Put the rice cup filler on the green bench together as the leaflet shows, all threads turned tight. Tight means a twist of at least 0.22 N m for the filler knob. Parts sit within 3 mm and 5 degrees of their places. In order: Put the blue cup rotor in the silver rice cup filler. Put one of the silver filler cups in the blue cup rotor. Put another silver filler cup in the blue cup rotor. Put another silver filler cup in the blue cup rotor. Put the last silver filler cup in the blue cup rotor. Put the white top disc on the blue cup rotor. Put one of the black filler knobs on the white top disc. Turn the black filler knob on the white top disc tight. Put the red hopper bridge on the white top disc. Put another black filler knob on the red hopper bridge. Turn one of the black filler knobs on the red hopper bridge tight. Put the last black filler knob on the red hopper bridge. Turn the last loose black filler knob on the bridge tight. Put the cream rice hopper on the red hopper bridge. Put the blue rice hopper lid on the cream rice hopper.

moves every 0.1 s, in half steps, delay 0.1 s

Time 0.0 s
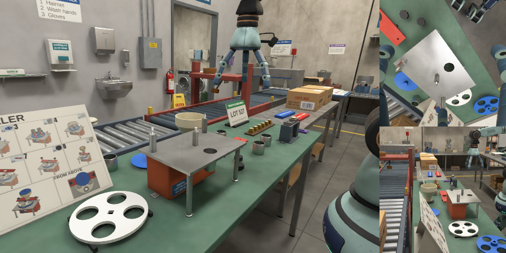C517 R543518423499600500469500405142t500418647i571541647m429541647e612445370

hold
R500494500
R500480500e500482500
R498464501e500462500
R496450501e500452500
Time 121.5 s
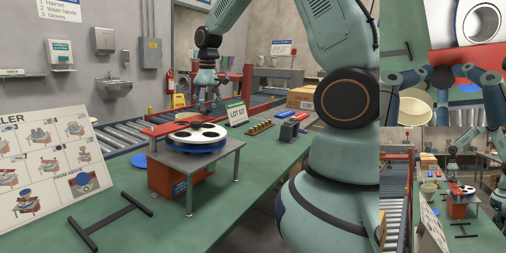C517 R519548456499600500401499485031t500477646i520511646m480512646e559435397

R500500500500504500500
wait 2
Rt500510496i489493495m510492495
R500498500t500504499i496497499m503497499
Rt500499500i501500500m499501500
Rt500497500i503501500m497502500
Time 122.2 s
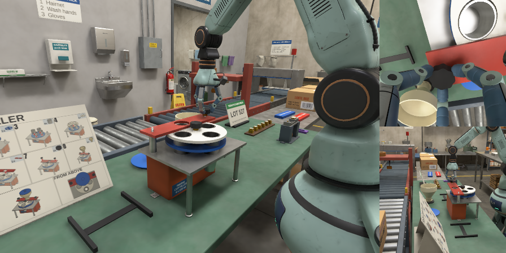C517 R519548456499600500401499490032t500476647i521511647m479512646e559435397

Rt500495500i504502500m496502500
Rt500485500i513508500m487507500
Rt500487500i511507500m489506500
R500500500500492500500t500491500m492505500
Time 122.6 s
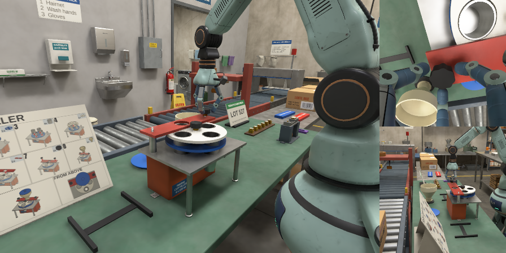C517 R519548456499600500401499490050t500466647i528515647m472516647e559435397

R500500500500454500500t500498500
R504500499500420500500i501501500
R518500492500440500500
R533498486
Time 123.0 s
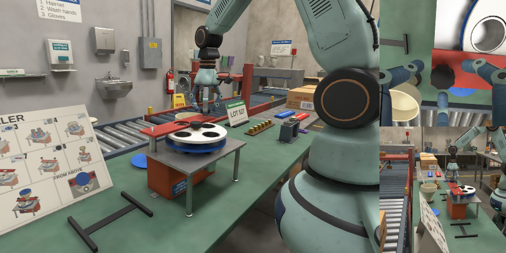C517 R520548456499600500411499454062t500461647i534519647m467519647e559435397

R537498496500496500500
R531500510
R531502510
R534500499499502498500m506494499
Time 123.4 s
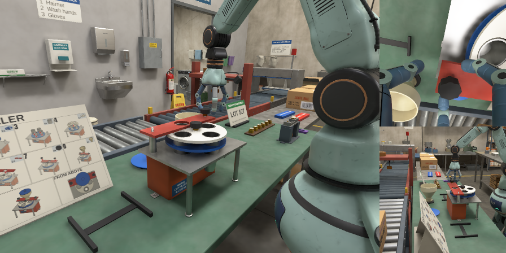C517 R527548456499600500413499450066t500461647i534519647m461524647e563433395

R531500485m508494499
R525500474m510495499
R512500468m511497499
R498500465m510499499
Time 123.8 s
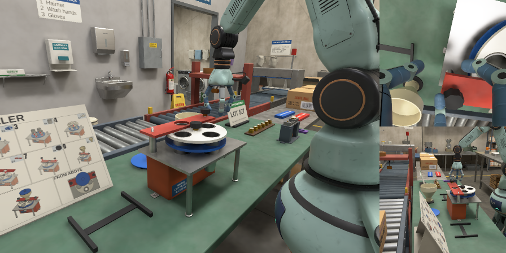C517 R533548453499600500413499451063t500461647i534519647m462515647e565432393

R484502467m508505499
R474502475m504509500
R466504488m500511501
R464504500m495512503
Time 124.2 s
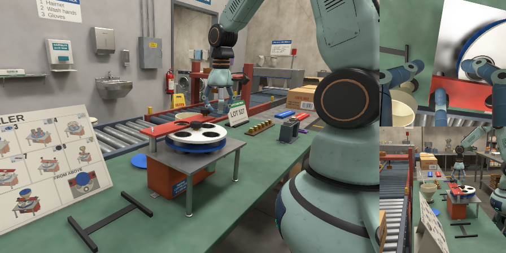C517 R530547447500600500413500451054t500461647i534519647m476512643e566431389

R467504514m490511504
R473504526m486509504
R488504532m485508503
R500502536m486504502
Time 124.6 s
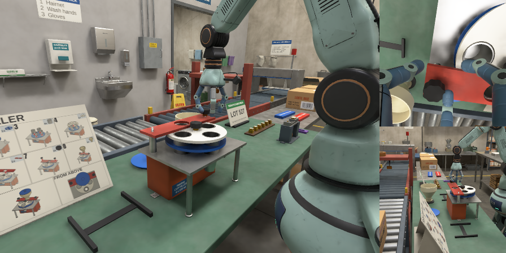C517 R524548450500600500413500450060t500461647i534519647m474526646e563432392

R514500533m489500501
R523500524m493496501
R529500511m498494500
R531500498m501493500
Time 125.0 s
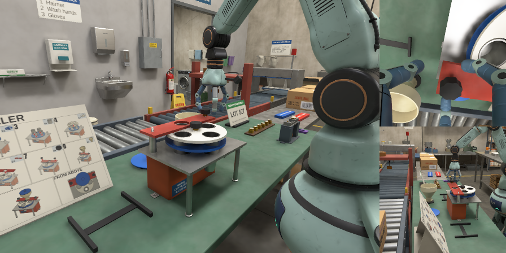C517 R527548456500600500413499450069t500461647i534519647m460529647e562434395

R529500486m504490500
R523500475m506491499
R512500468m510492499
R499500466m512494498
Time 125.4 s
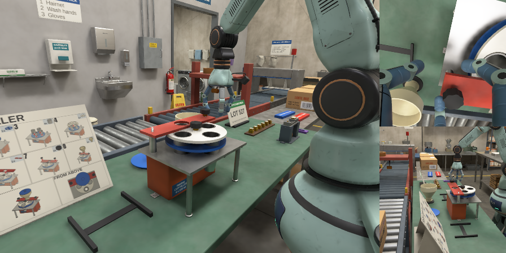C517 R532548453499600500413499451068t500461647i534519647m455517647e565432393

R484502467m513498499
R474502473m510504500
R467502484m505510501
R463504498m500514503
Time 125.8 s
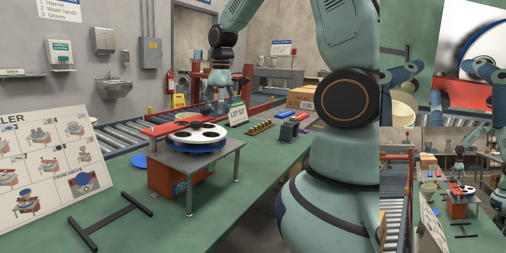C517 R530547447500600500413500451055t500461647i534519647m472504643e566431389

R465504514m494516504
R471504527m488517505
R484506533m481515506
R496506537m477514506
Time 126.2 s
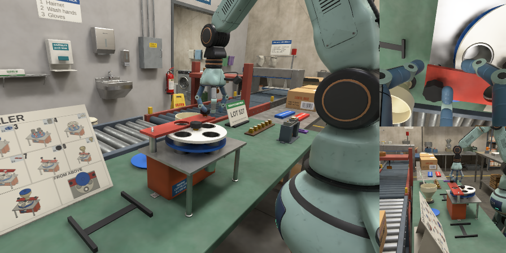C517 R524547449500600500413500450053t500461647i534519647m484521642e563432392

R512504536m477508504
R524504528m484500502
R530500513m492496500
R530500500m502489500
